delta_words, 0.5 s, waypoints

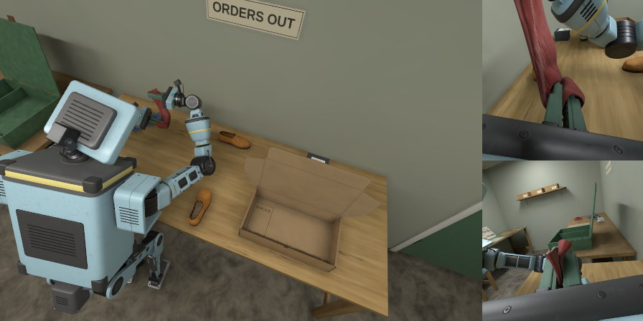R -387 715 923, -99 -6 14, 14 -1 99, 4. L -368 891 905, 96 23 -15, -22 33 -92, 4. Base. Camera 1071, 5 79 61, 100 -6 0

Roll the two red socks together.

R left 3 down 5 away 1 tipaway 0 close 4 L down 1 tipnear 18 ccw 4 tipleft 2 close 4
